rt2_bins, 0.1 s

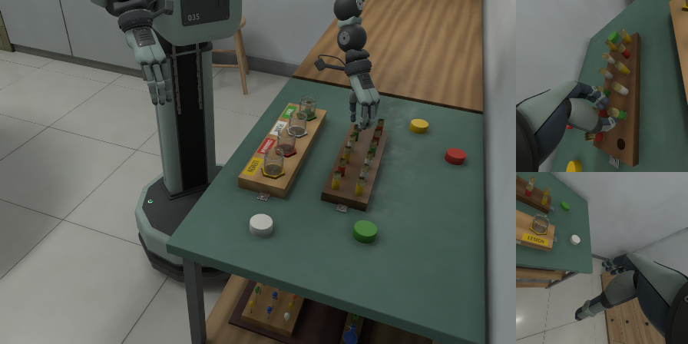R 492 -264 231, 0 0 -100, 100 0 0, 81, tips 13 -10 103, 18 89 104, 3 90 105, -11 90 102. L 589 201 77, 0 0 -100, -100 9 0, 26, tips 13 -21 105, 20 -60 106, 5 -58 105, -9 -34 55. Base. Camera 1320 -500 667, -69 39 -61, 48 88 3

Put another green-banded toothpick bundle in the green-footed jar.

0 128 128 128 128 128 128 0 128 128 128 128 128 128 128 128 128 128 128 128 128 128 126 128 128 128 203 128 127 128 128 131 128 128 129 128 128 128 128 128 128 128
